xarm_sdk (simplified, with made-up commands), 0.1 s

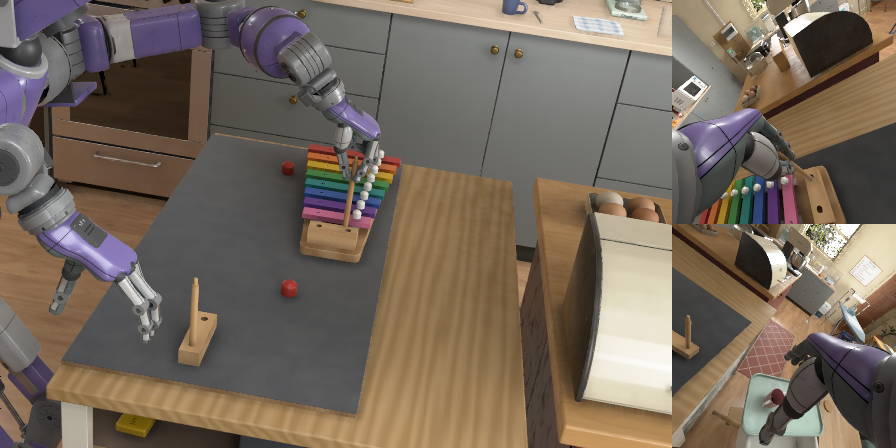R 388 -434 1097, 0 0 -100, 100 0 0, 96, tips 15 -12 123, 21 106 124, 4 106 125, -13 107 122. L 621 164 1055, 0 -1 -100, -98 -22 0, 0, tips 16 -37 125, 24 -53 126, 6 -52 125, -10 -42 60. Base. Camera 723 -1346 1767, -7 88 -48, 98 14 12
right.set_servo_cartesian([387.8, -433.5, 1097.1, 180.0, 0.0, 90.0])
right.set_gripper_position(850)
right.move_thumb(14.9, -12.0, 123.1)
right.move_index(21.1, 105.6, 124.2)
right.move_middle(3.9, 106.3, 125.3)
right.move_ring(-12.6, 106.7, 121.6)
left.set_servo_cartesian([621.5, 163.8, 1055.4, -179.9, -0.3, -77.6])
left.set_gripper_position(0)
left.move_thumb(15.6, -37.4, 124.9)
left.move_index(24.3, -53.0, 125.6)
left.move_middle(5.9, -51.7, 125.4)
left.move_ring(-9.7, -41.7, 60.2)
base.move(0.0, 0.0, 0.0)

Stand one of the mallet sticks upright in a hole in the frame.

left.set_servo_cartesian([624.9, 165.3, 1053.9, -179.9, -0.3, -77.6])
left.move_thumb(16.6, -43.1, 123.4)
left.move_index(23.0, -48.7, 124.1)
left.move_middle(6.6, -49.9, 125.1)
left.move_ring(-9.7, -41.7, 60.1)
